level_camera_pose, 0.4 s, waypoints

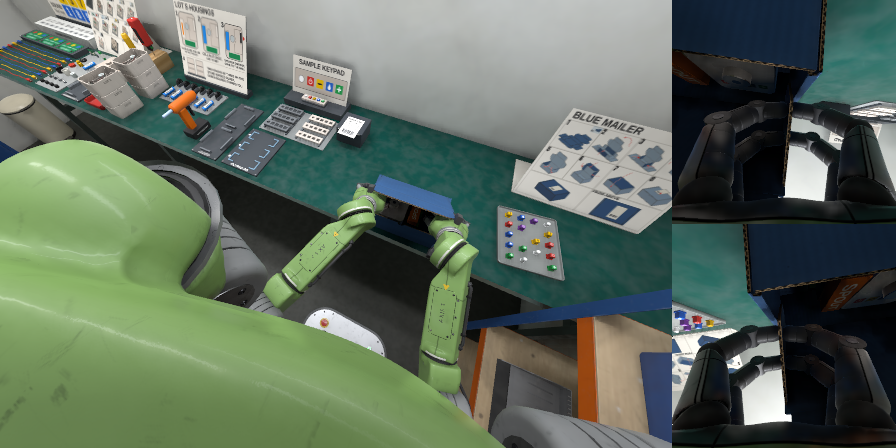R 336 602 346, 35 59 73, -87 -9 49, 0, tips 19 -9 129, 18 6 130, -18 8 130, -18 -7 130. L 132 605 442, 34 60 73, -93 9 36, 0, tips 18 12 130, 18 -3 129, -18 -5 130, -18 10 130. Base. Camera 720, 0 88 47, 100 0 0
R584650336535559573413491549000t500500500i500500500m500500500r500500500 L533651360534560573407509536000t500500500i500500500m500500500r500500500 B500500500

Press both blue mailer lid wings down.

R585647338530570564414491550000t500504498i499495498m499490493r499511493 L534648362530571564407508535000t500495497i500506496m500511493r500491495
